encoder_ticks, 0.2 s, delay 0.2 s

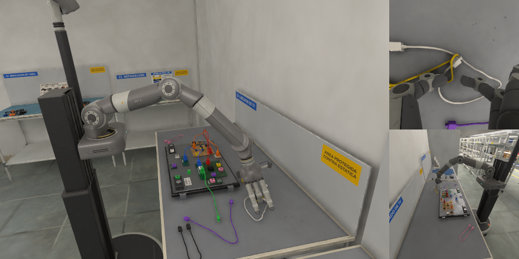R joints 17 68 -12 66 -1 34 69, 747 -340 24, 22 -23 -95, -25 -95 17, 25, tips 0 -25 158, 30 122 160, 0 22 160, -30 122 159. Torso joints 882. Base. Camera 302 -1188 739, 18 92 -36, 98 -21 -6
2240,2824,1906,2802,2031,2434,2833,25,0,-25,158,30,122,160,0,22,160,-30,122,159,882,0,0,2048

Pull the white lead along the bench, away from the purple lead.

2235,2844,1898,2793,2038,2421,2852,24,0,-26,158,30,126,156,0,23,161,-30,125,157,882,0,0,2048
